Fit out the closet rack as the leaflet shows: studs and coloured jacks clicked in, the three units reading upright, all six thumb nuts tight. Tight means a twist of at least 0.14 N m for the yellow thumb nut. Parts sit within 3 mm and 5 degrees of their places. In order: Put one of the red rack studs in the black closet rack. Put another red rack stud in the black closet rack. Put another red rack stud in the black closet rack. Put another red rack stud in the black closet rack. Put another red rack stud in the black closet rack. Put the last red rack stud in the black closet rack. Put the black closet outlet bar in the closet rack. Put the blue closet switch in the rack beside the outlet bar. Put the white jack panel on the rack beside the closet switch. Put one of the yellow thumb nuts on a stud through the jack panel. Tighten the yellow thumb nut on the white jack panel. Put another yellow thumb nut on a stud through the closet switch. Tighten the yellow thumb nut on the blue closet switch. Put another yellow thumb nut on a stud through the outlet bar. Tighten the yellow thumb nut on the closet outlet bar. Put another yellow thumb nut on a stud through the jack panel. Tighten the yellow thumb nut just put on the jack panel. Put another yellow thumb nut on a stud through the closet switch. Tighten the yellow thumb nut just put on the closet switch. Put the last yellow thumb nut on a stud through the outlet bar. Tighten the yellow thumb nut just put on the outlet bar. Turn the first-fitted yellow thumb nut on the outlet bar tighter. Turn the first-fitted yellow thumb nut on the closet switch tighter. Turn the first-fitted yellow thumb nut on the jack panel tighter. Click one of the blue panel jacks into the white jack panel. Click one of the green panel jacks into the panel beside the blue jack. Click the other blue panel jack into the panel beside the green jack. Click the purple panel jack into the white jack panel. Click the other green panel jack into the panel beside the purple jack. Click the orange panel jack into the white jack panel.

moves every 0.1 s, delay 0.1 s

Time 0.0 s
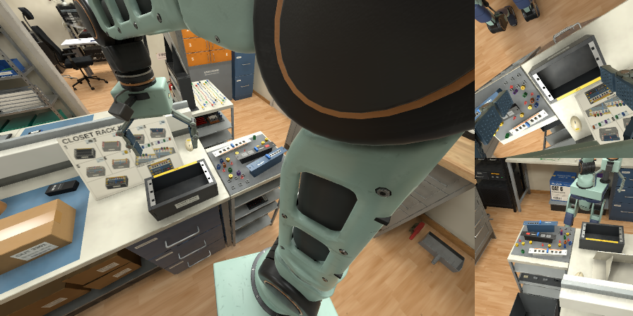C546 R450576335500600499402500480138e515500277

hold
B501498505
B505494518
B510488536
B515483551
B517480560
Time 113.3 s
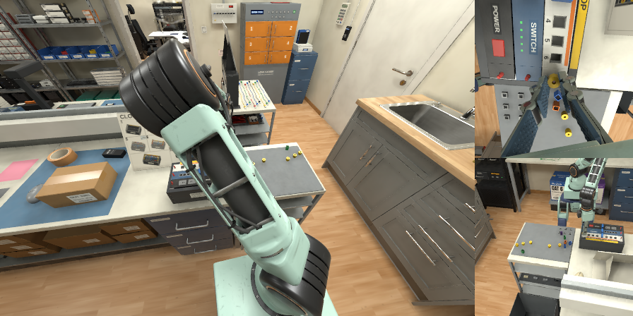C547 R484635381501600501474500596019e477523304

R500500499500557500500
R500500499500558500500
R500500499500558500500
R500500499500558500500e479519497
R500500499500558500500
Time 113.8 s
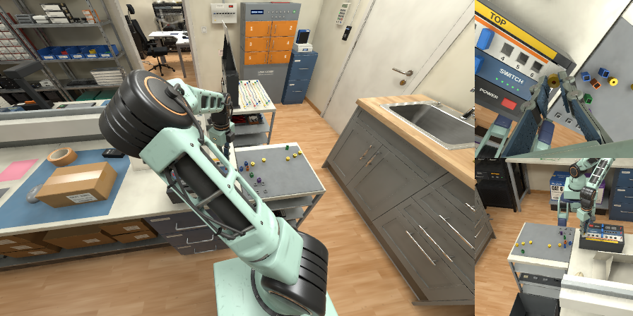C547 R484634381501600500572500569019e466532302

R500500498500559500500
R500500498500559500500
R500500498500544500500
R500500498499521500500
hold
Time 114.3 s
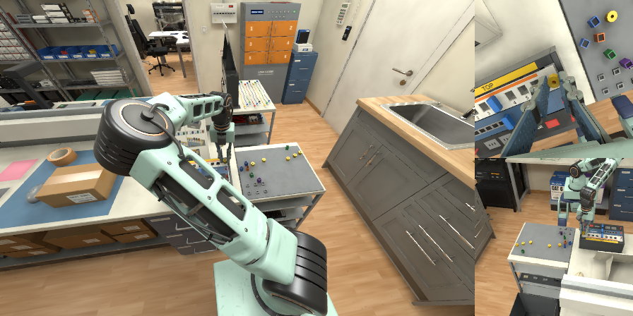C547 R484634382500600500600500494019e460538301

hold
R500500498499500500510
R500500498499500500509
R500500499
hold
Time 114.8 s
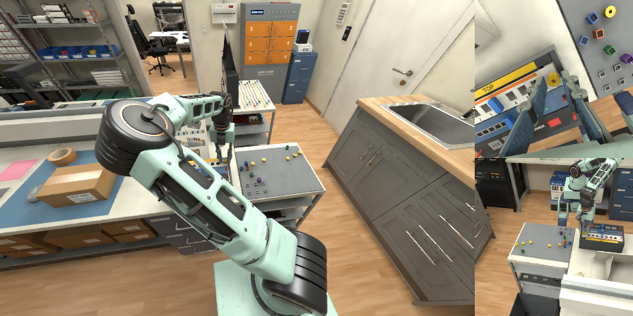C546 R484634381500600499600500493028e460539302

R500499501
R500493501e498501498
R503487502500499500508e501498498
R511488506500492500500
R519493509500484500500
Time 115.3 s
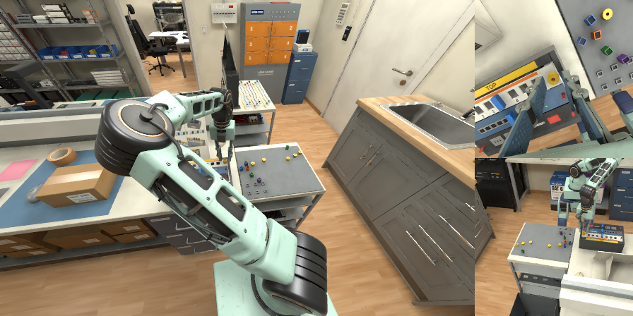C546 R486630383500600499600500498036e461537302

R523501511500474500500
R523506510500466500500
R522508510500462500500
R520508509501462500500
R518508509501463500500e514495512
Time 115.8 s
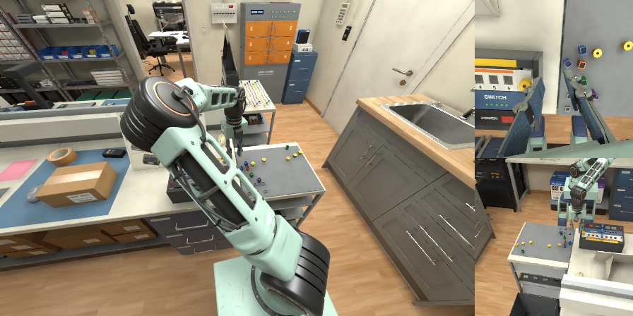C547 R498633388500600499583500556036e470532310

R518509508500462499500
R517510508500462499500
R517510507500463500500
R517510507500463500500
R516510508501462500500
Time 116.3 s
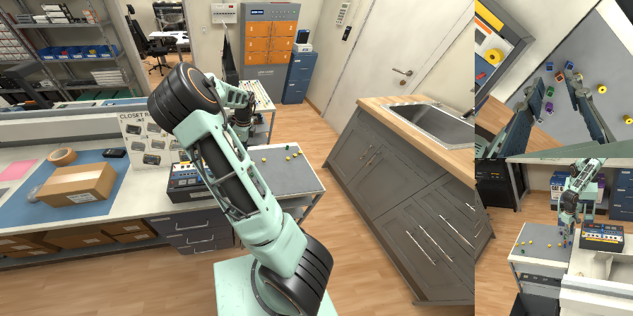C546 R507638392501600500527500596036e479530318

R516511508501462500500
R517512507500462500500e517500514
R517513508500463500500e516502514
R517515508500464500500
R516518507500466500500
